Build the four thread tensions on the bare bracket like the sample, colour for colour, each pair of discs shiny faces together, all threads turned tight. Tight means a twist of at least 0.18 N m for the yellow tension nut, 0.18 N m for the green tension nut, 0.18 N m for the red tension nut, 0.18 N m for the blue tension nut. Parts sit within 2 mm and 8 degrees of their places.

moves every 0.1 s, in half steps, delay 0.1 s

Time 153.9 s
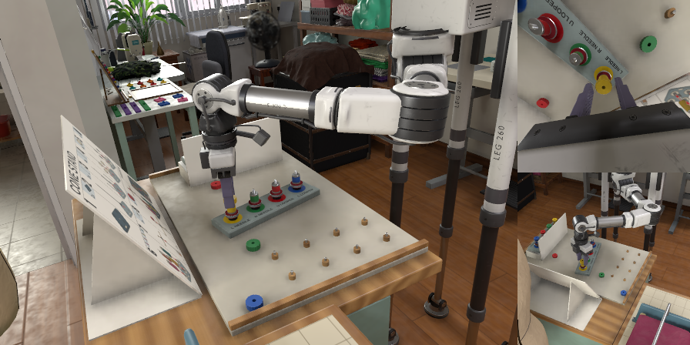C525 R476605441501600500505500400040e560554410

R507470487500484500500
R511478474500468500500
R517490461500452500500e526500490
R521502454500442500500
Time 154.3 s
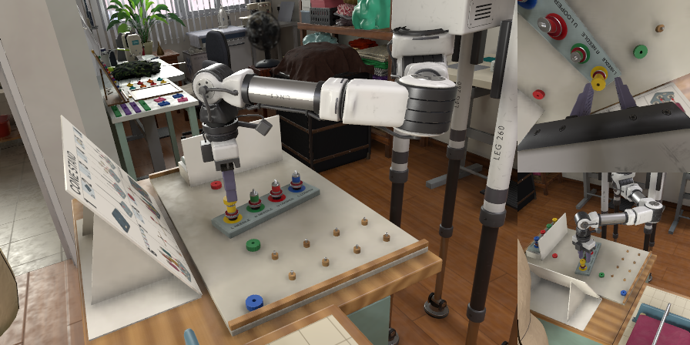C525 R478599437500600500521499402040e562551410

R522510452500438500500
R523514451500438500500
R523520451500436500500
R523526451500438500500
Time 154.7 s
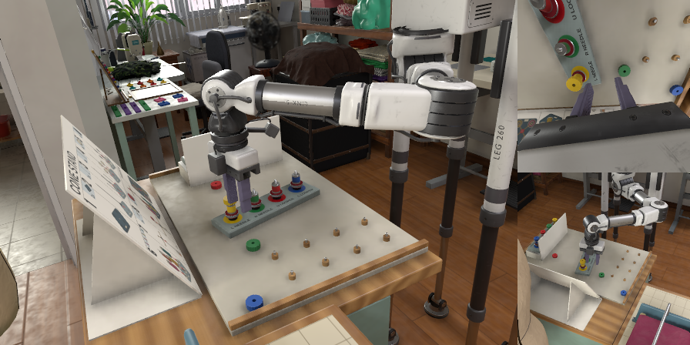C525 R483601427500600500561500421040e569552407

R521536454500442500500
R517548461500450500500
R511558474500468500500
R505560488500486500500
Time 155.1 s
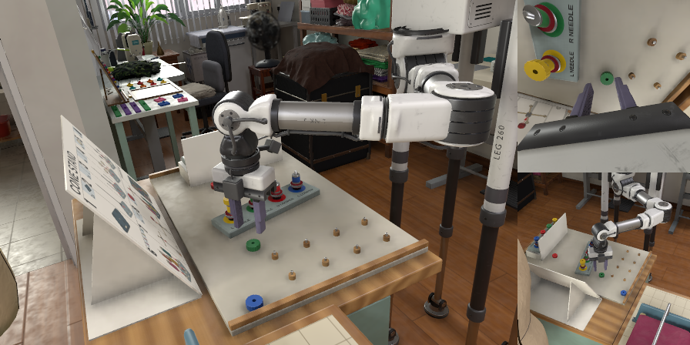C525 R487610418500600500587500451040e575555406

R501548497500496500500
R502532499
R500514500
hold
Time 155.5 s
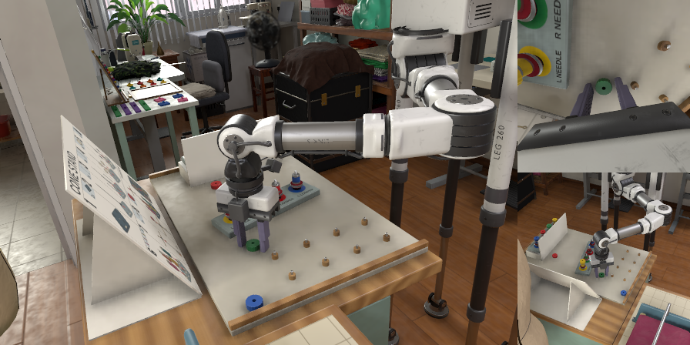C525 R488619417500600500589500454040e576559405

hold
hold
R500500500500500500460
hold
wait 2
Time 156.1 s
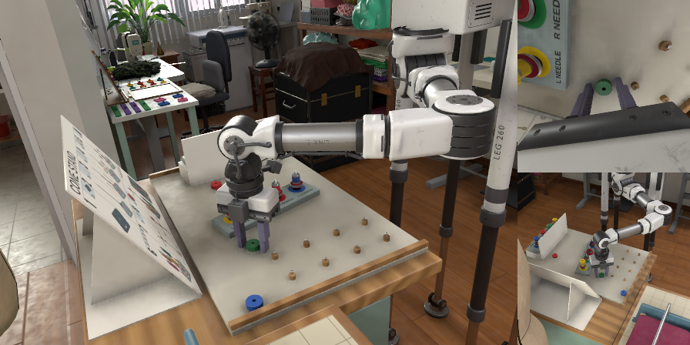C525 R488619417500600500589500454035e576560405

hold
hold
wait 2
R501486502500496500500
R500470504500490500500
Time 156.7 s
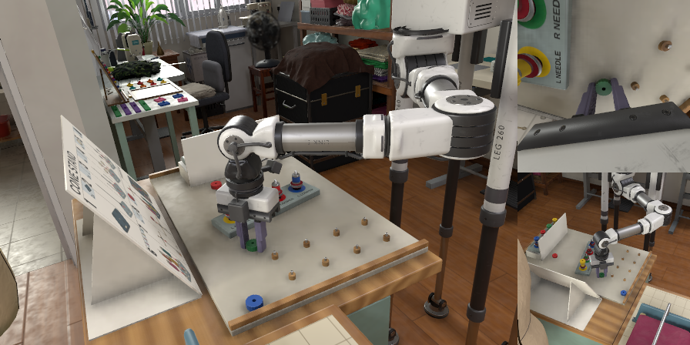C525 R488619417500600500589500454027e576560405

R501462515500472500500
R501464527500452500500
R500470534500440500500
R501474536502434499500
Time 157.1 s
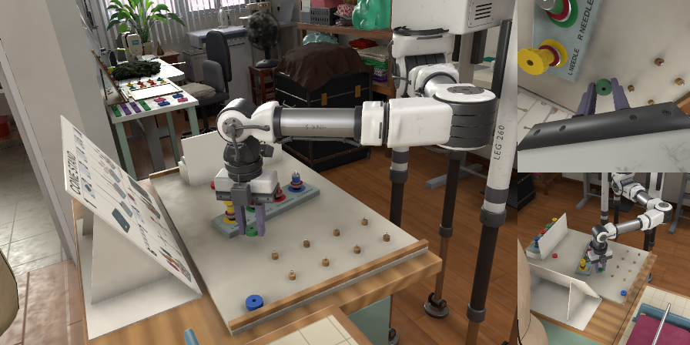C525 R488612421500600500598500478027e576556406

R501478536502432499500e492494502
R501482536500432500500
R502484538500432500500
R502482538500432500500
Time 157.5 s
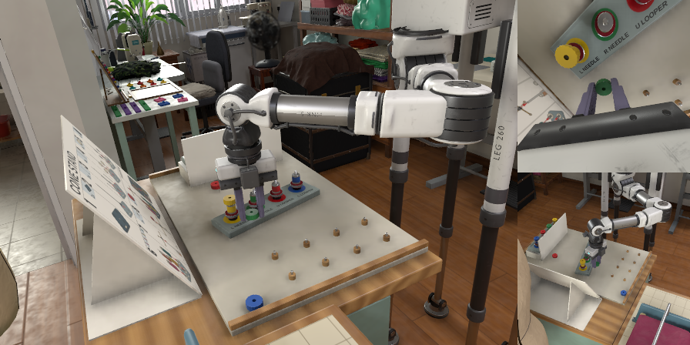C525 R488607429500600500596500526027e575554406

R502482538502432499500
R501484536502430499500
R501484536500430500500
R501484536500432500500
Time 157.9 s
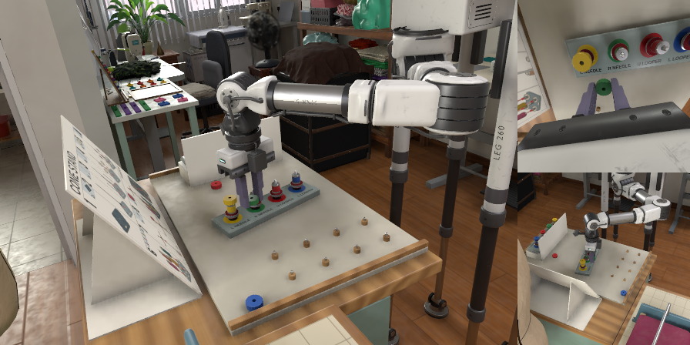C525 R488604436501600500572499570027e573550407

R502482538500432500500
R502484538502432499500
R501484536500432500500
R500486534500436500500
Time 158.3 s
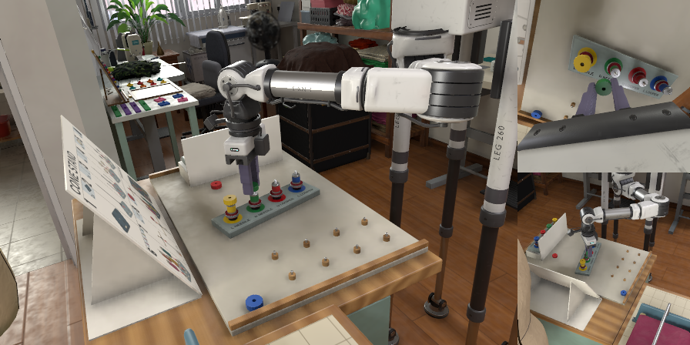C525 R489600444500600501530499595027e571545408

R502492529500446500500
R501500522503460501500
R500512512500478500500
R500518504500490500500
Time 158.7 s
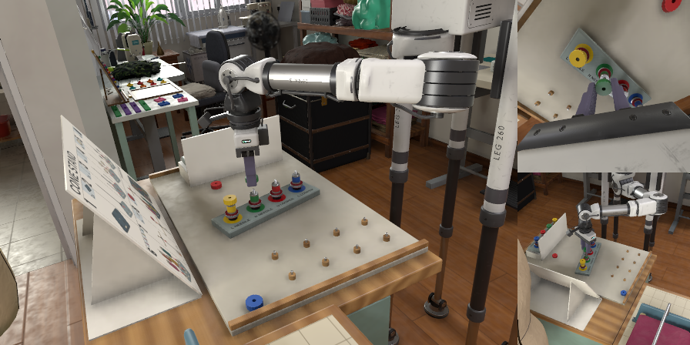C525 R489599450500600501495499600027e569542409

R500514500
hold
R500500500
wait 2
R500504500
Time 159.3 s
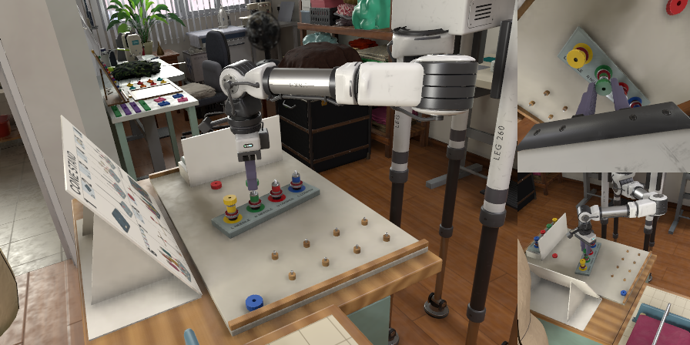C525 R489601450500600501493499600027e569543409

R500508500
R500512500
R500512500
R500514500
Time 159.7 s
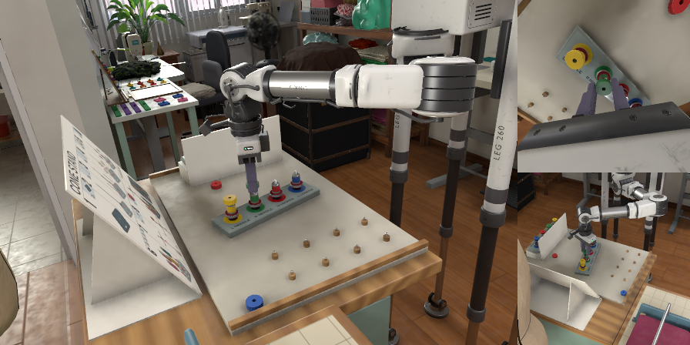C525 R489603450500600501493499600027e569543409

R500512500
R500512500
hold
hold
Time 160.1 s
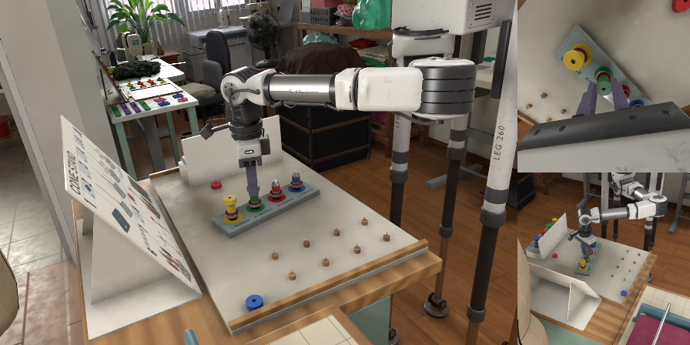C525 R489605450500600500493500600027e569544409

R500502500500550500500e501514497
R500502500500598500500
R501502502500620500500
R501502502500624500500
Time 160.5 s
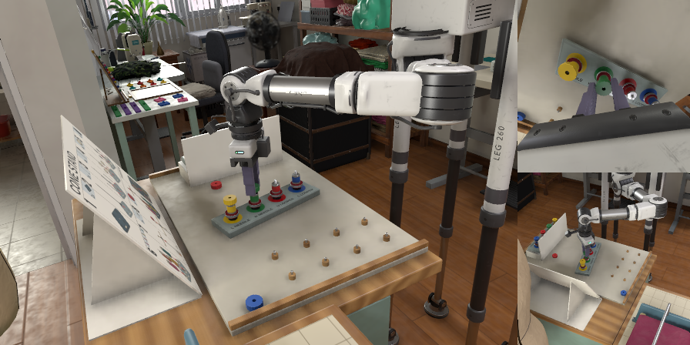C525 R489605450500600500536500593027e568546408

R500502500500624500500
R502502499500624500500
R502502499498624501500
R502502499498624501500
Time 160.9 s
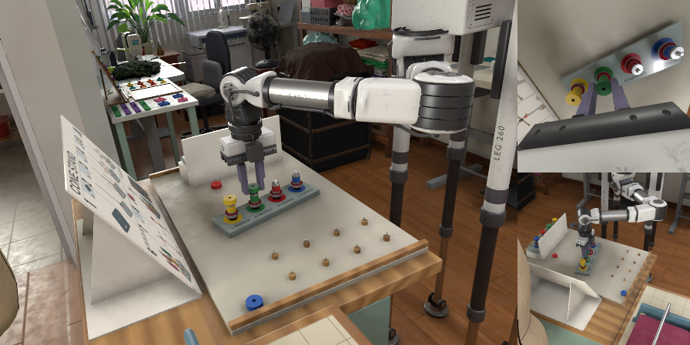C525 R489605450501600500595499530027e568550408

R502502499500624500500
R502502499500624500500
R502502499498624501500e497522499
R501502497498624501500
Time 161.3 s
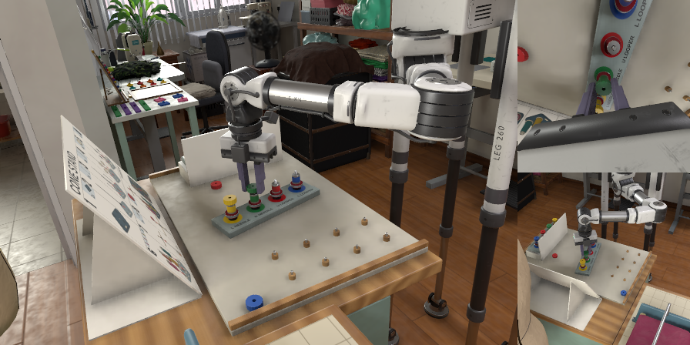C525 R489605450501600500584499445026e568552408

R501502497500624500500
R501500497500624500500
R501500497500624500500
R501500497500616500511
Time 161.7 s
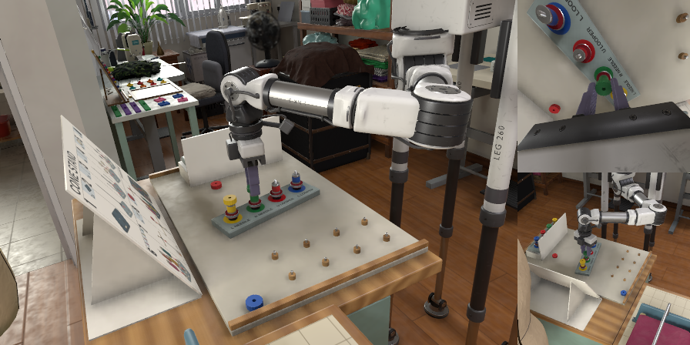C525 R489605450500600500509500400026e567555408

R501500497500574500500
hold
R501500497500504500500
hold
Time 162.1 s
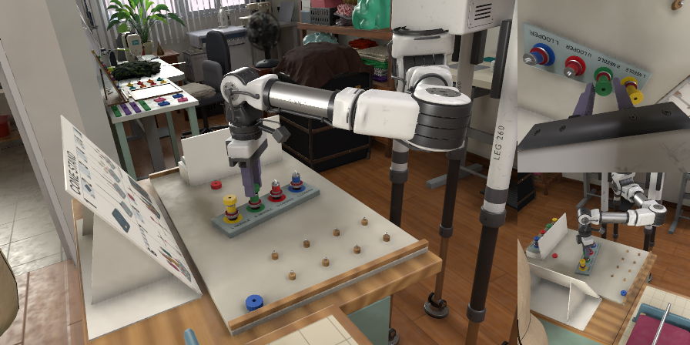C525 R489605450500600500466500406038e567556408

hold
R500500500500492500500
R498500501500454500500
R498500501500412500500
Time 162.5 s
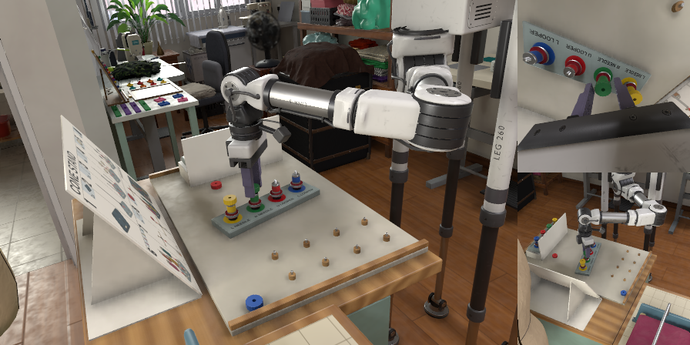C525 R489605449500600500471500404037e568556408

R498500501500390500500
R500500500500384500500e500498500
R500500500500384500500
R501500502500386500500
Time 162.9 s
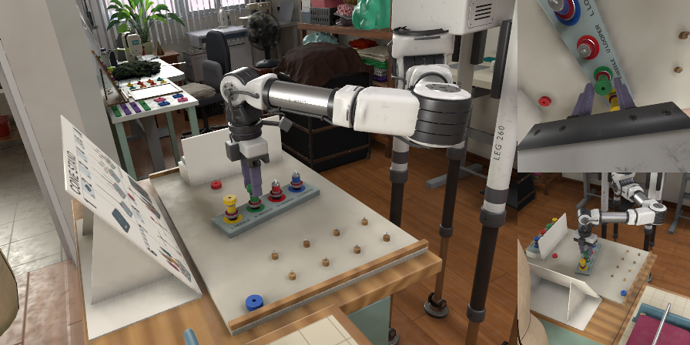C525 R489605450501600500548499412037e567555408

R500500500500386500500
R500500500500384500500
R500500500502384499500
R500500500503386501500
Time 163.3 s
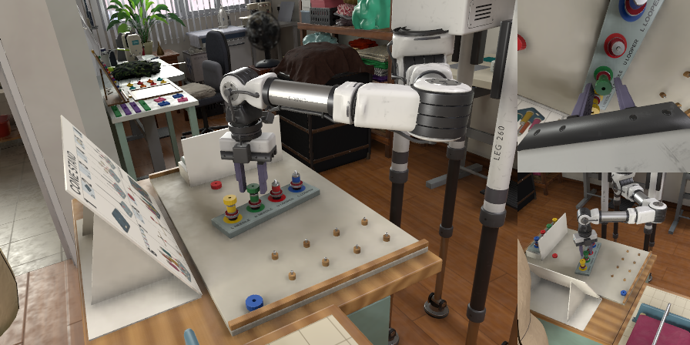C525 R489605450501600500597499476037e567553408

R500500500500386500500
R500500500500386500500
R500500500500386500500e504488500
R500500500500384500500
